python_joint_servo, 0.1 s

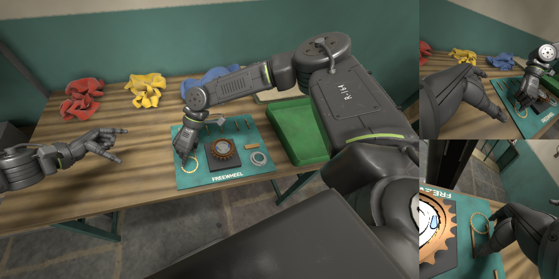R joints 92 35 -119 95 129 -52 -91, 433 -86 40, 6 1 -100, -61 79 -3, 45, tips 13 0 105, 13 77 107, 6 37 62, -8 34 55, -18 33 50. L joints 99 58 -127 113 14 9 133, 472 90 150, -24 -81 -54, -96 29 -1, 61, tips 13 11 103, 13 -89 104, 5 -37 63, -8 -33 56, -18 -33 50. Torso joints 707. Base. Head -23 54. Camera 121 -28 567, 53 -23 -81, -39 -92 0
right.servo_j([1.598, 0.611, -2.079, 1.666, 2.257, -0.899, -1.596])
right.gripper.move(0.045)
right.move_thumb(0.013, 0.000, 0.105)
right.move_index(0.013, 0.077, 0.107)
right.move_middle(0.006, 0.037, 0.062)
right.move_ring(-0.008, 0.034, 0.055)
right.move_little(-0.018, 0.033, 0.050)
left.servo_j([1.736, 1.014, -2.222, 1.978, 0.242, 0.154, 2.321])
left.gripper.move(0.061)
left.move_thumb(0.013, 0.011, 0.103)
left.move_index(0.013, -0.089, 0.104)
left.move_middle(0.005, -0.037, 0.063)
left.move_ring(-0.008, -0.033, 0.056)
left.move_little(-0.018, -0.033, 0.050)
torso.move(0.707)
base.move(0.000, 0.000, 0.000)
head.move(-0.399, 0.949)

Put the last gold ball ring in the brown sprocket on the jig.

right.servo_j([1.733, 0.699, -2.266, 1.910, 2.055, -0.429, -1.038])
right.gripper.move(0.044)
right.move_index(0.013, 0.080, 0.105)
left.servo_j([1.745, 1.014, -2.227, 1.981, 0.242, 0.154, 2.325])
left.move_thumb(0.013, 0.010, 0.103)
left.move_ring(-0.009, -0.033, 0.056)
torso.move(0.705)
